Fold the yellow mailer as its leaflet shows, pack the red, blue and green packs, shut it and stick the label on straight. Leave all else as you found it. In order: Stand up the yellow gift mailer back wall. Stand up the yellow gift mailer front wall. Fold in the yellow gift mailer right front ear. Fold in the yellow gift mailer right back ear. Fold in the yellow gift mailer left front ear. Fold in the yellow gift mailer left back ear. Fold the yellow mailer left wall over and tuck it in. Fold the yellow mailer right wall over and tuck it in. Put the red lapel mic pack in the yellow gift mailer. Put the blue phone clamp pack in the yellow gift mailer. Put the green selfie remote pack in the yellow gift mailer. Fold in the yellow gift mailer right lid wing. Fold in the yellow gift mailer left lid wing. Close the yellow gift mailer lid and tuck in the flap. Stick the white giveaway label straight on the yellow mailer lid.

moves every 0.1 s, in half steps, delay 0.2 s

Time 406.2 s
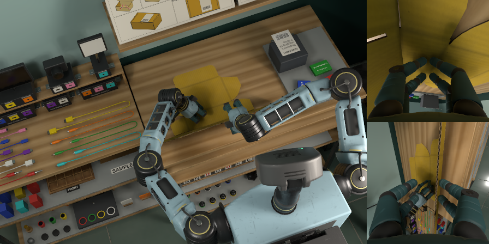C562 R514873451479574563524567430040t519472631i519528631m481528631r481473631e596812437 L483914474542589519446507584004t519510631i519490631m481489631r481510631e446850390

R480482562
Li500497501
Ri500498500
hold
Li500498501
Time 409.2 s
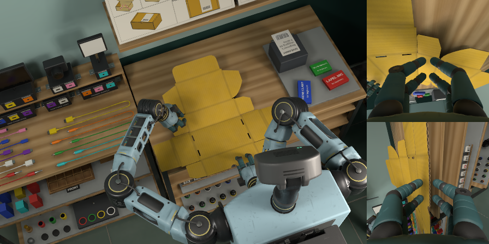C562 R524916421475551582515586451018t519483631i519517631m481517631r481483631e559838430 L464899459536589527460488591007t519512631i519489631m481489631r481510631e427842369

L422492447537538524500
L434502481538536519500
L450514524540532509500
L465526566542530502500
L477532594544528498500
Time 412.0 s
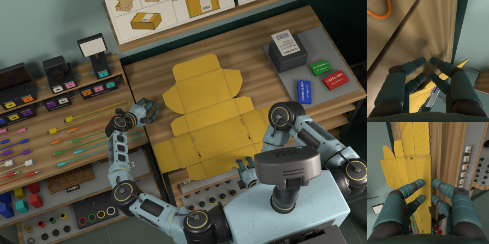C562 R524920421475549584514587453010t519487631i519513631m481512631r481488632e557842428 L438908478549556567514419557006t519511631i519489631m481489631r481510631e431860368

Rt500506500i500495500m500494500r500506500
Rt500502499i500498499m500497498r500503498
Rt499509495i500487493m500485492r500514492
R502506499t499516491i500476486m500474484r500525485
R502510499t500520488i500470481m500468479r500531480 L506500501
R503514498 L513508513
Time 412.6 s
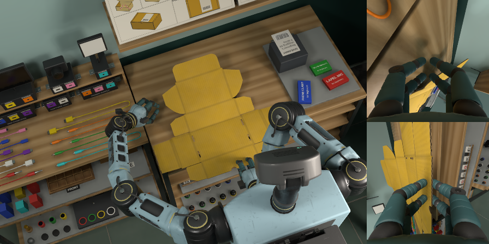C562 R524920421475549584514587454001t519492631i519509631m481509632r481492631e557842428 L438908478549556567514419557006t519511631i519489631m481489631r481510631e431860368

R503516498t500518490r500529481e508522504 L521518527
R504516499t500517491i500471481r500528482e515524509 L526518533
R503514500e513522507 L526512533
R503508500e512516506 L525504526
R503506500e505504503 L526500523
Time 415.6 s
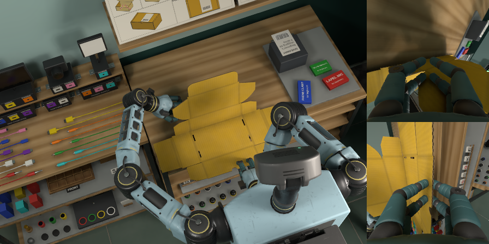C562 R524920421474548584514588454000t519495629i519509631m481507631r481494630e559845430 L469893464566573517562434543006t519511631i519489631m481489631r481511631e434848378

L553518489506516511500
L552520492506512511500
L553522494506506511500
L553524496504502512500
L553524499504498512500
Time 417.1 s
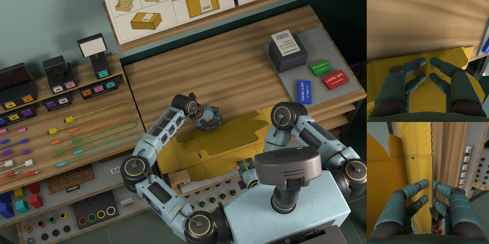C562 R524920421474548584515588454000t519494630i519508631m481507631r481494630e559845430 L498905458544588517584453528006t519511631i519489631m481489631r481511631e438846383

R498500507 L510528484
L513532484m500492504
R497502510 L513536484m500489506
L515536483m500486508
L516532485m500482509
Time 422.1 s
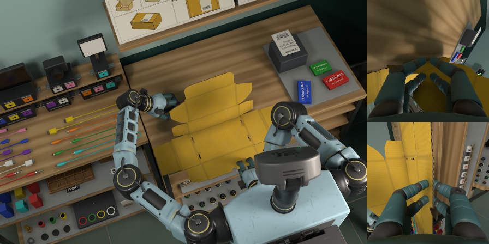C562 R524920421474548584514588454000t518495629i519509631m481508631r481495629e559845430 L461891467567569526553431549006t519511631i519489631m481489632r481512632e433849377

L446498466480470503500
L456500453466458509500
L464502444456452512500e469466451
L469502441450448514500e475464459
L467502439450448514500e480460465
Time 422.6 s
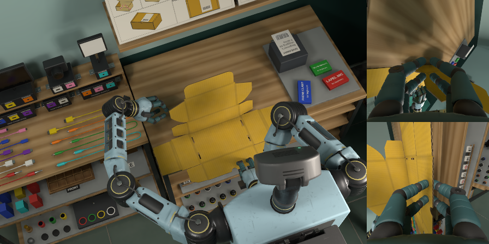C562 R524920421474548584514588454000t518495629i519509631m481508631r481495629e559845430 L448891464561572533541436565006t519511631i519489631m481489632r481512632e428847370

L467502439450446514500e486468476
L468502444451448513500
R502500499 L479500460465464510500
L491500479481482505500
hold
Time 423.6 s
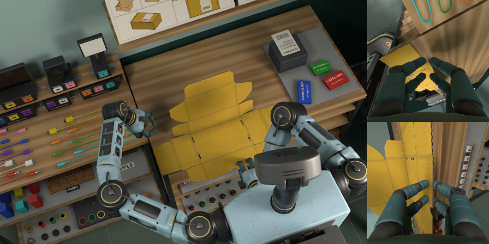C562 R524920421474548584514588454000t518495629i519509631m481508631r481495629e559845430 L438892448538591519506477597006t519511631i519489631m481489632r481512632e423839361

Rt500496500i500504500m500504500r500496500 L535500437481424505500m500480499r500520499
Rt500488500i500509499m500510499r500488500 L535500437480424503500
Rt500477501i500518499m500519498r500477500 L533502438480424503500
Rt500482502i500514500m500515499r500480501 L533502438478424505500
R503500500t500490501r500488501 L535502442479424506500
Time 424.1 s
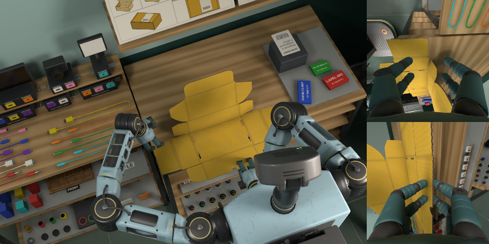C562 R524920421474548584514588454008t518490629i519514631m481514632r481490630e559845430 L443893437524594523461487591061t519539632i519462631m481462631r481538631e420837348

R502498503493500498500m500503500 L543502451481424505500
R503498508486498496500 L552500466484422502500
R505496509481498495500 L575502495492422499500e508486542
R506498511479496493500 L597502520496422498500
R506496511479496493500 L613502541500422497500
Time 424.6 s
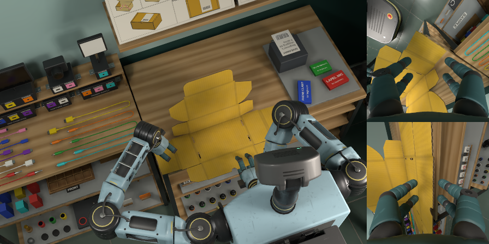C562 R524920422475551582516586451039t518473631i519528631m481528631r481472631e561844431 L451893426508598519417496555063t519540631i519461631m481460631r481540631e419836344

R506496511479496493500 L620502548503420495500
R505496509479498493500 L618502552506422495500
R502496509479498493500 L614506551506426495500
R505498509479498493500 L598516550505438496500
R505496509481496495500 L578528548505452496500e558504584
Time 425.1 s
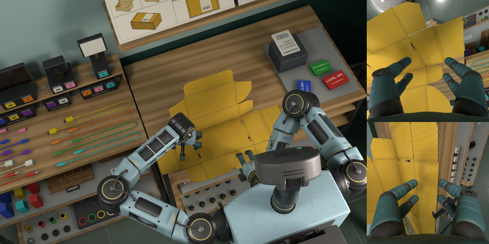C562 R525920424476565572521576439039t518473631i519528631m481528631r481472631e569837436 L474894433498598521400498499063t519540631i519461631m481460631r481540631e425833365

R504498505 L551542546503472498500
R501498502493498498500 L529556541502486499500
L514564537
L506566536
L500562533502500499500
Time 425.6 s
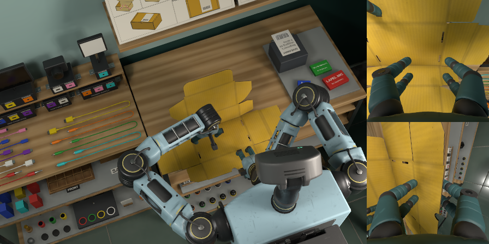C562 R526920425477574563525567430039t518473631i519528631m481528631r481472631e575834438 L490901444492597521406499467063t519540631i519461631m481460631r481540631e437834383

L496558524
L496544514
L497532505
L497522502
L498518501
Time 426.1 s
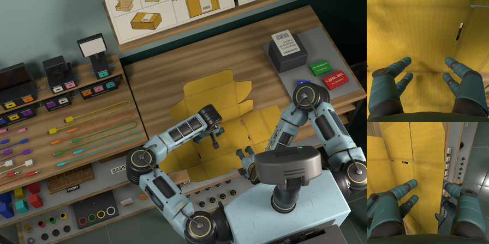C562 R525920426478574563525567430039t518473631i519528631m481528631r481472631e576833439 L490914451492598521406500466063t519540631i519461631m481460631r481540631e442841387

L500516500
Li500499500
hold
Lt500499500
Li500498501
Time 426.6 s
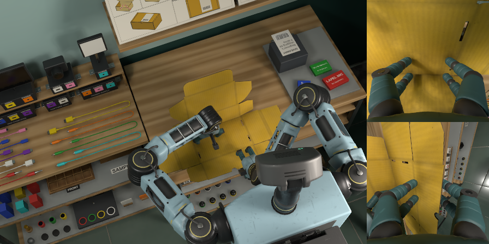C562 R526919425478574563525567430039t518473631i519528631m481528631r481472631e576833439 L490916451492597521406500466063t519541631i519461631m481460631r481540631e442842387

hold
hold
Lt500498500i500497501
R498500501
hold
Lt500498501i500497501
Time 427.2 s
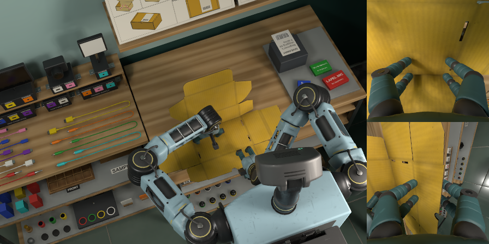C562 R526920425478574563525567430039t518473631i519528631m481528631r481472631e576833439 L490916451493598521406500466063t519541631i519461631m481460631r481540631e442842387

hold
Li500497501
hold
R500488500 Li500496501
R500468500
R500450503e516462500
R498442507500502500500e517456499
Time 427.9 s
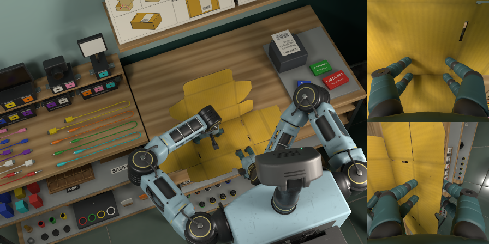C562 R525919425478574563525567430039t518473631i519528631m481528631r481472631e576833439 L490916451493598521406500466063t519540631i519461631m481460631r481540631e442842387

R496440514m500499500
R492444522i500498499
R489448531498500501500i500497499m500497499 Lt499498501
R487454538497500500500i500495499m500495499
R486462547493500498500i500494499m500494499 Li500495501
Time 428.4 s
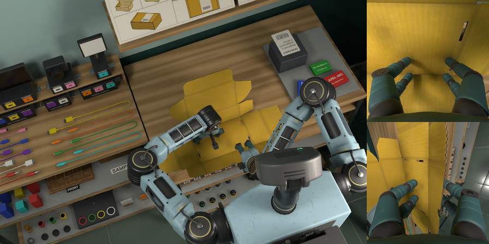C562 R524908427478574563525567430043t518473631i519531632m481531632r481472631e580825439 L490916451493598521406500466063t519540631i519461631m481460631r481540631e442842387

R482470552490500497500i500493499m500493499
R481480556489500496500i500492498m500492499
R479488560490500497500i500492498e527490502 Lt500498500
R479498560490500497500i500492498m500491498e518496501
R480508559490500497500i500492499e511500501
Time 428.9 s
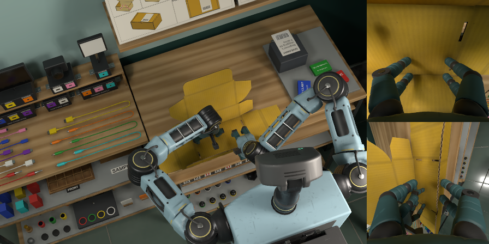C562 R521900437479578559526563427042t518473631i519531631m481531632r481472631e589820439 L490916451492598521406500465063t518540631i519460631m481460631r481540631e442842387

R482516552490500497500m500492498e508510504
R488522543492500496500
R492524532493500498500
R495524522i500498500m500497500
R495524517497500500500
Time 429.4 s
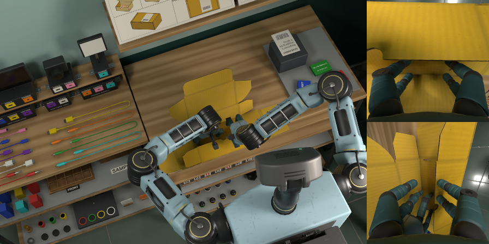C562 R517902448481583553528556422036t518473631i519525630m481525630r481472631e591820440 L490916451493598521406500466063t518540631i519460631m481460631r481540631e442842387

R497526515i500499500m500500501 Lt500499500
R497530515i500501501m500501501
R497534515500500500500m500503502
R497534515i500504502m500505502 Li500495500
Ri500506503m500507503
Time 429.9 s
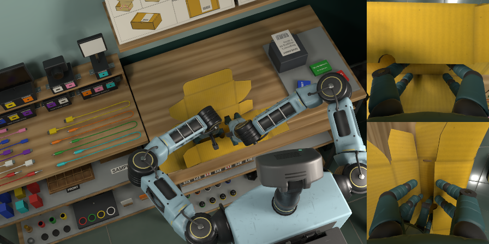C562 R516905451482584551528554420034t518473631i519522629m481522629r481472631e591823440 L490916451493597521406500466063t518540631i519460631m481460631r481540631e442842387

Ri500509504m500510504
Ri500511504m500512504
Ri500513505m500514505
Ri500515505m500516505 Li500497500
R497526515i500517505m500518505 Lt501499501
R497530515i500518505m500519505
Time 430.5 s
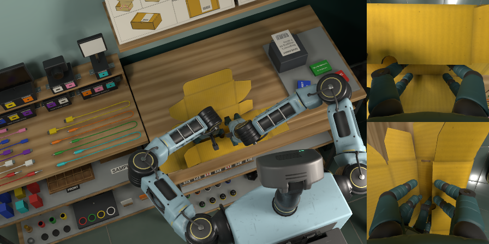C562 R516907451482585550529553420031t518473631i519519628m481519628r481472631e591824441 L490916451492597522406500466064t518540631i519459631m481460631r481540631e442843387

Ri500519504m500521504
Ri500520504m500522504
Ri500522504m500524504 Li500498501
Ri500523504m500525504 Lt502500500
Ri500524504m500527504
Ri500526504m500528504 L497516502
R497528512i500527503m500529503 Li500498500
R499518508i500527503m500530503 Li500499500
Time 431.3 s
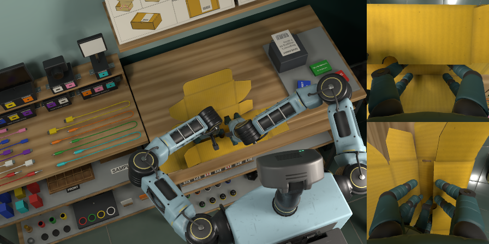C562 R516906451482585550528553420033t518473631i519522630m481521630r481472631e591824441 L490916451492597522406500466064t519540631i519459631m481460631r481540631e442842388

R501508504i500528503m500531502
R503500498506502501500i500526502
R507494489m500529500 Lt500501500
R508488481507500502500i500502500 Li500500501
R512486470507500502500i500484499m500528500e499482496 Lt499500500
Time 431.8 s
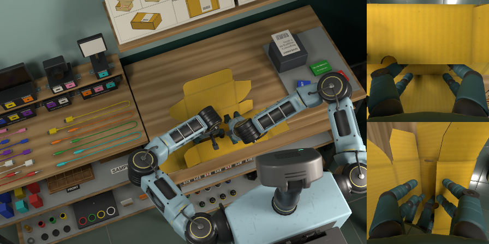C562 R516905452482585550528553420053t518473631i519541633m481526632r481472631e591823440 L490916451492598521406500466065t520540631i519459631m481460631r481540631e442842387

R513482462510500503500i500480498m500511499
R515486455510500503500i500480497m500492500 Li500500501
R516488452510500503500i500484497m500479499 Lt499500501
R519496450510500503500i500488497m500478499 Li500501501
R518500448511500504500i500491498m500484499 Lt499500501
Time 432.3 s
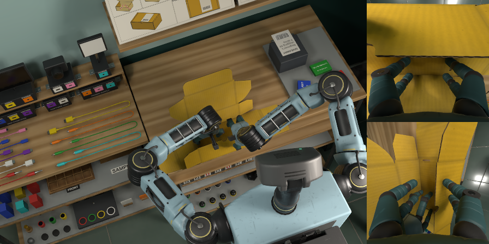C562 R518901446481581555527558423045t518473631i519534632m481551632r481472631e591820440 L490916451493598521406500466065t519540631i519459631m481460631r481540631e442842387

R518508448511500504500
R516516449510500503500i500501500e468504498
R515518460507500502500i500505501
Ri500506502
hold
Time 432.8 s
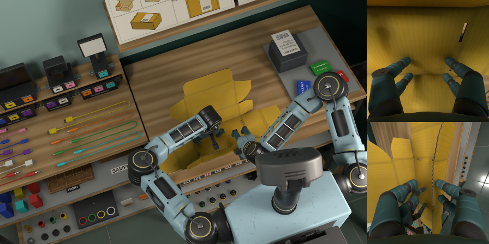C562 R522901434478576561525565428033t518473631i519522629m481529632r481472631e587820439 L490916451493598520406500466064t519540631i519460631m481460631r481540631e442842387

Li500501500
R500500500 Lt499500501
hold
R505488503487502503500t500512500i500488500m500487500r500512500
R517462509463506508500 Lt499499500
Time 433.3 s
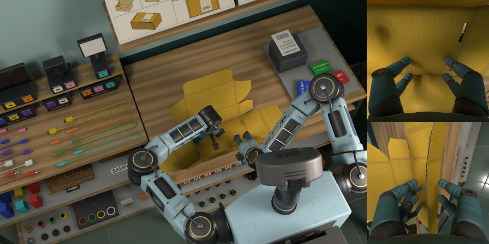C562 R523902432478575563524566429039t518473631i519528631m481529632r481472631e585821439 L490916451493598520406500466064t519540631i519460631m481460631r481540631e442842387

R530448515442514517500t500512500i500487500m500487500r500512500 Li500502500
R539452517436526525500t500503499i500495498m500494498r500505498
R543468519438536531500t500513495i500480492m500479491r500520492 Li500502501
R545480521441542531500t500504500i500496500m500496500r500505500 Li500502501
R547486521442544530500r500501502
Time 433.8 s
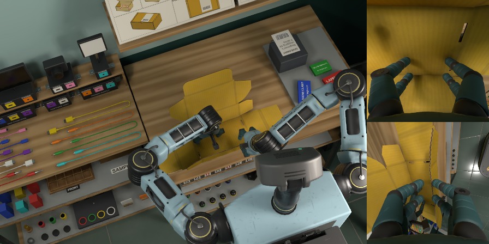C562 R526896433476586546517550415015t518485631i519516631m481516632r481483631e605819439 L490916451492598520406500465065t518540631i519459631m481460631r481540631e442842388

R547488521442544530500t500501500i500497499m500496499r500503499e620536459
R549492520442544530500t500514493i500479489m500478488r500521489e610540452 Li500502501
R549494517442546530500t500499501i500502501m500502501r500499501e598536446
R551502516441548526500e585540446
R553512512440548521500t500496502m500506502r500495502
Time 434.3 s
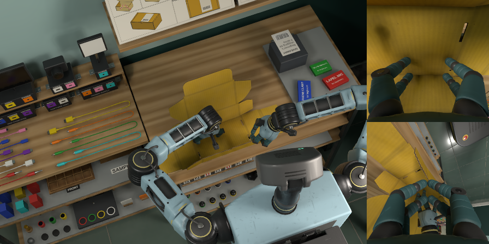C562 R538892437462592512476502403000t518493629i519505628m481505628r481494628e633827432 L490916451493598521406500466064t518540631i519460631m481460631r481540631e442842387

R553520506440546517500m500503501r500497501
R555526502439546513500
R557530501437546511500 Lt500498501
R557532501437546511500
R543538494440542511500
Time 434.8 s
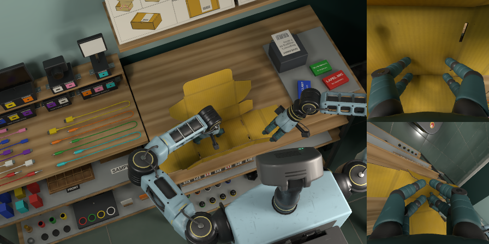C562 R548894438448585490450460423005t518489631i519510631m481510631r481489631e649835420 L490916451493598521406500466064t518540631i519460631m481460631r481540631e442842387

R521548478446536512500
R494562467455526510500
R469572461465518507500
R462568471477510506500
R468552495
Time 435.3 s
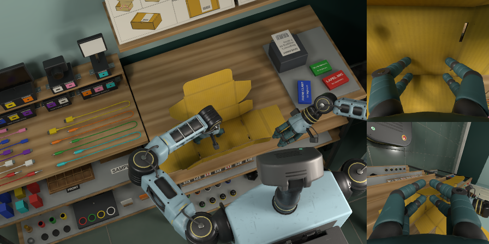C562 R557903435433569472438428470006t518489631i519511631m481511631r481489631e655841413 L490916451492598520406500466064t518541631i519460631m481460631r481540631e442842387

R482532519
R491516537502502503500 Lt500497500
R492506545502502506500
R489500547503502508500
R480500546503504510500
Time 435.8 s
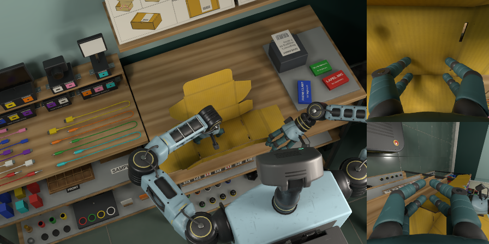C562 R551914435430564468439423481006t518489631i519511631m481511631r481489631e650844420 L490916451492598520406500466064t518540631i519460631m481460631r481540631e442842387

R475500543504504512500e479506519
R470502539503504510500e475508523
R466500537e468506528
R462500535e465504530 Lt500497500
R458498533499500498500
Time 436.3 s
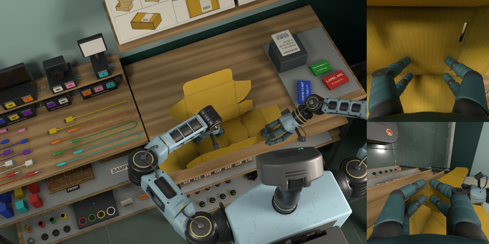C562 R547914445425559471445419481006t518489631i519511631m481510631r481489631e645846424 L490916451493598521406500466064t518540631i519460631m481460631r481540631e442842387

R455498527498498497500m500501501
R453498521498498494500m500502501
R450500514498498494500
R448500508497498492500
R449500500497498492500
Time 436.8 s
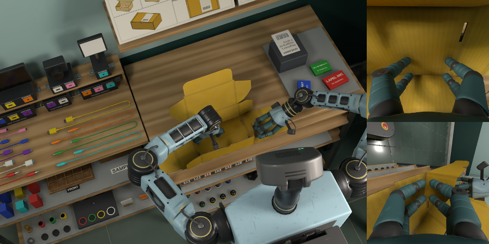C562 R539914452425559470444419481006t518489631i519511631m481510631r481489631e637847431 L490916451493598521406500466064t519540631i519460631m481460631r481540631e442842387

R450500491497498492500i500502501
R454500480497498492500
R458502472497498492500i500504502m500499500 Lt500497501
R464500464498498494500i500504502 Li500503501
R471500459498498494500i500504502
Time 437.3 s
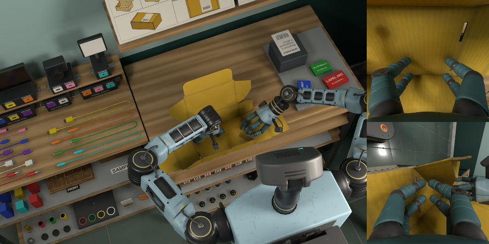C562 R528914451429562467440422482004t518489631i519508630m481512631r481489631e627846436 L490916451493598521406500466064t519540631i519460631m481460631r481540631e442842387

R479500463
Ri500501500
R506500495i500499499
R531500511
R552500520503502500500
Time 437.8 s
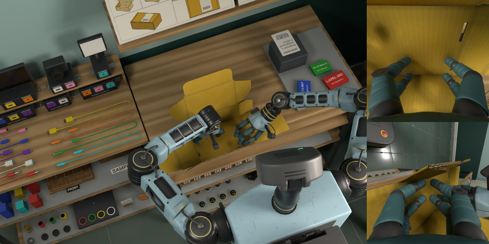C562 R522914444432564465437424482007t518489631i519512632m481511631r481489631e623844438 L490916451493598520406500466064t519540631i519460631m481460631r481540631e442842387

R562498527504502502500
R564496526507502502500t501500501
R567494526507502502500 Lt500497500
R572490530508504507500
R582486540509506511500
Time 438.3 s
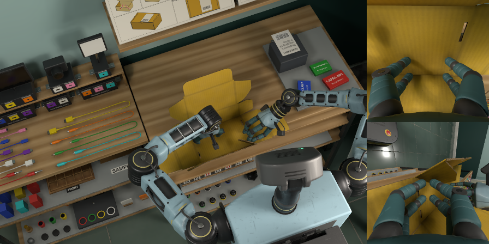C562 R533913448431564467438424481006t518489631i519511631m481511631r481489631e631844435 L490916451493598521406500466064t519540631i519460631m481460631r481540631e442842387

R574488536509506511500
R547492524t499500499 Li500504500
R517498509
hold
hold
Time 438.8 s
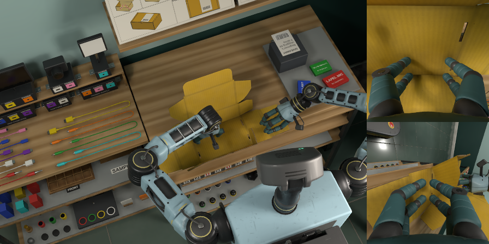C562 R548911455426562473442421479006t519489632i519511631m481511631r481489631e643844427 L490916451493598521406500466064t519540631i519460631m481460631r481540631e442842387

hold
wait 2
R496500498 Lt500496500
hold
hold
R497500500
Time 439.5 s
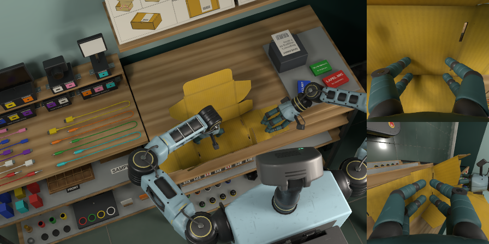C562 R548911455426562474442421479006t518489631i519511631m481511631r481489631e643844427 L490916451493598521406500466064t519540631i519460631m481460631r481540631e442842387

hold
R498500501 Li500504501
R499500508
R497500545502502499500 Lt500496501
R494500589505502496500
R487500620506502495500
R482502629508502497500
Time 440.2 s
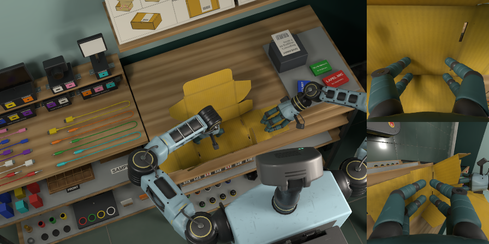C562 R548911457426562474442421479006t518489631i519511631m481511631r481489631e642845427 L490916451493598521406500466064t519540631i519460631m481460631r481540631e442842387

R469506626507504499500
R457510620508504501500 Li500504501
R445512599
R439510571506504501500 Lt500496500
R432510530
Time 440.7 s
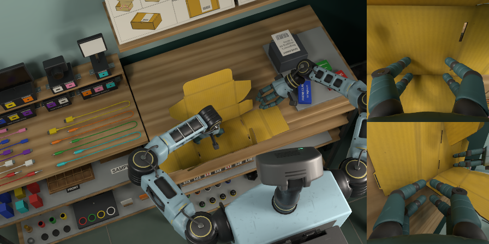C562 R544912484426564477441423476006t518489631i519511631m481511631r481489631e624849437 L490916451492598520406500466064t519540631i519460631m481460631r481540631e442842387

R435508498504504499500
R456506476
R485502471 Li500505500
R511502469498500501500e536488494
R523500464495498504500e541492493
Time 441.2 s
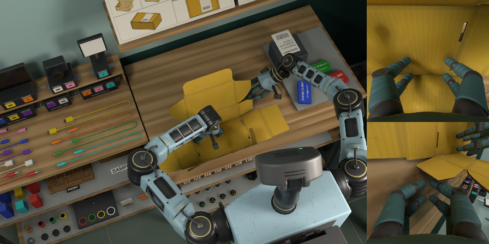C562 R531914491426564480440424475006t518489631i519511631m481511631r481489631e609852441 L490916451493598521406500466064t519540631i519459631m481460631r481540631e442842387

R525500457492498506500e544494491
R521500455492496506500
R513500452491496507500
R504500451489496506500
R499500450
